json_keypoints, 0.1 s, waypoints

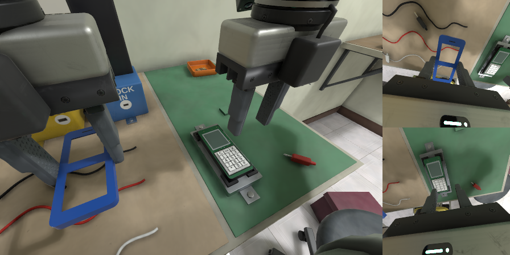R 257 -146 96, -1 0 -100, 17 -99 0, 43. L 237 65 104, 0 0 -100, 17 -99 0, 51. Base. Head -15 44. Camera 119 -20 242, 69 -19 -70, -26 -97 0
{"right": {"points": [257.9, -146.2, 215.5, 251.9, -114.8, 95.7, 262.6, -176.7, 95.4]}, "left": {"points": [237.1, 64.5, 224.4, 243.0, 30.1, 104.3, 231.1, 99.7, 104.5]}, "base": [0.0, 0.0, 0.000], "head": [-0.260, 0.771]}

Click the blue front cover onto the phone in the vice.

{"right": {"points": [305.0, -232.6, 246.0, 298.7, -201.0, 126.2, 309.4, -262.9, 125.8]}, "left": {"points": [252.8, -24.1, 215.3, 257.6, -51.4, 95.3, 248.2, 3.4, 95.4]}, "base": [0.3, 0.1, 0.001], "head": [-0.274, 0.761]}
